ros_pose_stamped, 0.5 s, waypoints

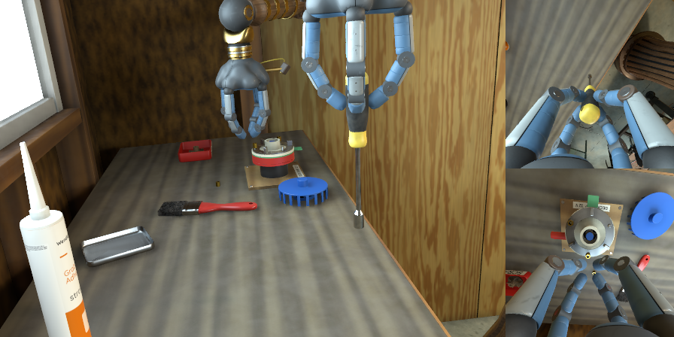R 688 -316 1080, 0 1 -100, 72 69 0, 23, tips 0 -22 179, 21 0 179, 0 21 179, -21 0 179. L 616 249 1250, 0 0 -100, -38 -92 0, 26, tips 0 23 177, 22 0 178, 0 -23 178, -21 0 177. Base. Camera 863 868 1383, -14 -94 -32, -98 18 -9
right_pose: {position: {x: 0.6876, y: -0.3161, z: 1.0800}, orientation: {x: -0.391, y: -0.920, z: -0.003, w: 0.000}}
right_gripper: {position: 0.0235}
right_thumb: {thumb_x: 0.0000, thumb_y: -0.0219, thumb_z: 0.1789}
right_index: {index_x: 0.0213, index_y: 0.0003, index_z: 0.1790}
right_middle: {middle_x: 0.0001, middle_y: 0.0212, middle_z: 0.1792}
right_ring: {ring_x: -0.0214, ring_y: 0.0000, ring_z: 0.1791}
left_pose: {position: {x: 0.6163, y: 0.2489, z: 1.2501}, orientation: {x: 0.981, y: -0.196, z: 0.002, w: 0.000}}
left_gripper: {position: 0.0264}
left_thumb: {thumb_x: 0.0000, thumb_y: 0.0233, thumb_z: 0.1771}
left_index: {index_x: 0.0218, index_y: 0.0000, index_z: 0.1777}
left_middle: {middle_x: 0.0005, middle_y: -0.0226, middle_z: 0.1776}
left_ring: {ring_x: -0.0215, ring_y: -0.0001, ring_z: 0.1775}
base: {forward: 0.0000, left: 0.0000, turn_left: 0.000}

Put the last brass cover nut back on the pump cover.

right_pose: {position: {x: 0.7737, y: -0.3014, z: 1.0294}, orientation: {x: -0.198, y: -0.980, z: -0.002, w: 0.002}}
right_gripper: {position: 0.0238}
right_thumb: {thumb_x: 0.0000, thumb_y: -0.0221, thumb_z: 0.1789}
right_index: {index_x: 0.0215, index_y: 0.0005, index_z: 0.1790}
right_middle: {middle_x: 0.0001, middle_y: 0.0214, middle_z: 0.1793}
right_ring: {ring_x: -0.0219, ring_y: 0.0000, ring_z: 0.1795}
left_pose: {position: {x: 0.6180, y: 0.2498, z: 1.2493}, orientation: {x: 0.981, y: -0.196, z: 0.002, w: 0.000}}
left_gripper: {position: 0.0115}
left_thumb: {thumb_x: 0.0010, thumb_y: 0.0082, thumb_z: 0.1689}
left_index: {index_x: 0.0040, index_y: -0.0029, index_z: 0.1687}
left_middle: {middle_x: 0.0015, middle_y: 0.0012, middle_z: 0.1628}
left_ring: {ring_x: -0.0065, ring_y: 0.0009, ring_z: 0.1695}
base: {forward: 0.0000, left: 0.0001, turn_left: 0.000}
